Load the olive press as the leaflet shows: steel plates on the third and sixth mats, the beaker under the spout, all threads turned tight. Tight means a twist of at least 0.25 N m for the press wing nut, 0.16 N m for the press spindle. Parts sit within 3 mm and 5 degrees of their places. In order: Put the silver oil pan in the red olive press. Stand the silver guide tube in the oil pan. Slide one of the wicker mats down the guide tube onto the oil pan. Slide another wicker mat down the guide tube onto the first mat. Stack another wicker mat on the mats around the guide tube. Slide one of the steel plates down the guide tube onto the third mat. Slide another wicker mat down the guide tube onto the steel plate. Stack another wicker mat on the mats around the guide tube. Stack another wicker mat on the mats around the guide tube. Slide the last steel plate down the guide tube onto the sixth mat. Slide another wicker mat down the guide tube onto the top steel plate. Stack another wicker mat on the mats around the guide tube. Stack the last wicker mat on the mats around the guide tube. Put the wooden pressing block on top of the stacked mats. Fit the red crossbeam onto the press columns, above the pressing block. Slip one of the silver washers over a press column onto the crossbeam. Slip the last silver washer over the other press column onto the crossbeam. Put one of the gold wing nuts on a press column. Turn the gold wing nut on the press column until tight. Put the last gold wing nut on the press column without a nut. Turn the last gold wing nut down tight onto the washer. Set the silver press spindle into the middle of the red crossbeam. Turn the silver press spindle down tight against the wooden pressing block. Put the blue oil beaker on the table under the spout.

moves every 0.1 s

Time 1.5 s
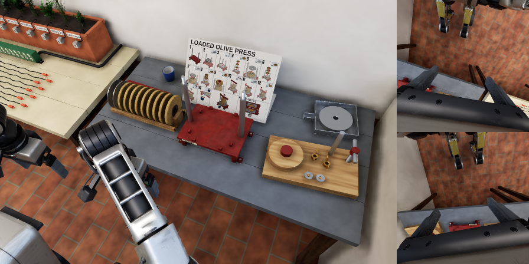C554 R448653325500600500404500528110e482627268 L387651340500600500404500528110e329631315

hold
R500498500 L500498500
R500494500e500494500 L500494500e500494500
R500488500e500487500 L500488500e499487500
R500482500e500481500 L500482500e500482500
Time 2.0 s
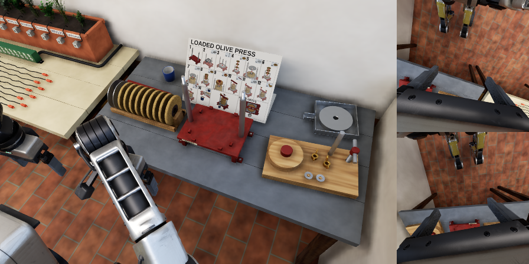C554 R448649325500600500404500528110e482624268 L387647340500600500404500528110e329628315

R500477500e499480500 L500477500e501479500
R500475500e498479501 L500475500e503478499
R500477500e499480501 L500477500e501479500
R500478500e500480501 L500478500e501479499
R500481500e501480500 L500481500e499480501
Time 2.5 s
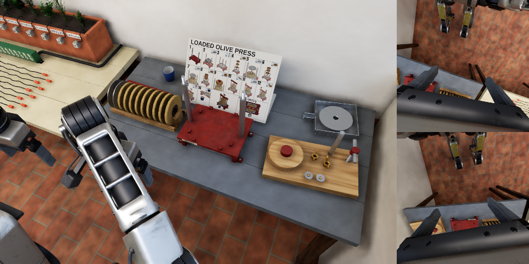C554 R448637325500600500404500528110e482613268 L387635340500600500404500528110e330616315

R500481500e501480499 L500481500e499481501
R500480500e500480499 L500480500e500480500
R500479500e500480500 L500479500e500479499
R500480500e500480500 L500480500e500480500
R500480500e500480500 L500481500e500480500
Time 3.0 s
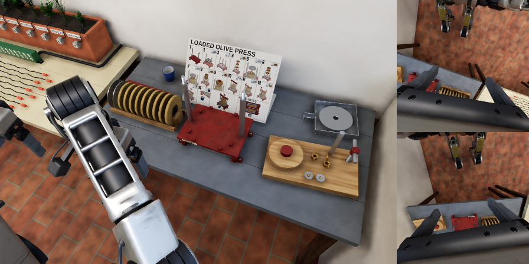C554 R448625325500600500404500528110e482601268 L387623340500600500404500528110e330605315

R500480500e500480500 L500480500e500480499
R500481500e500480500 L500481500e499481501
R500481500e500480500 L500481500e500481501
R500481500e500480500 L500481500e500480500
R500481500e501480499 L500481500e499480500
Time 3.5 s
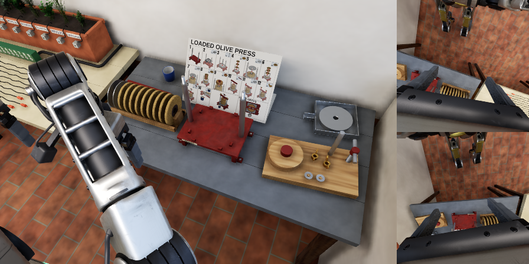C554 R448614325500600500404500528110e482590268 L387612340500600500404500528110e329594315

R500485500e503480498 L500485500e497481501
R500492500e502487499 L500492500e497487501
hold
hold
hold
hold
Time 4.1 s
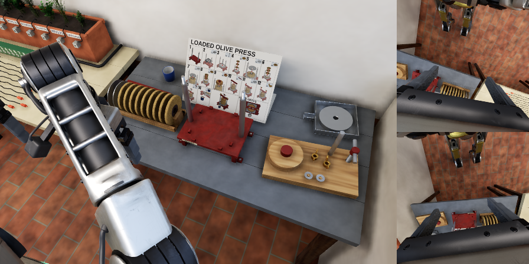C554 R448612325500600500404500528110e482585268 L387609340500600500404500528110e329589315

L500499500
B501500499
B503500493
B506500484
B510500474
L501500501 B513500465
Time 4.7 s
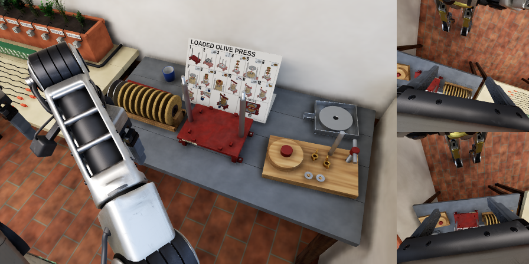C554 R452611325500600500405500533110e484585266 L391609343500600500405500533110e332589321

R501500500 B516499456
B520499449
B523499442
R501500501 B525498435
L501500500 B526498430
